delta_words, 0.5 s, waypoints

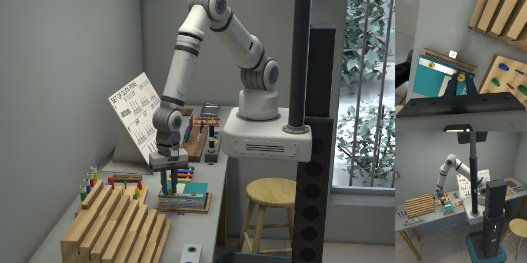R -89 685 1479, 0 100 1, -94 0 -34, 18. Base. Camera 1531, 0 32 95, 100 0 0

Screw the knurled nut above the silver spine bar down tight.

R left 1 near 2 cw 61 tipleft 1 close 18 B500500500
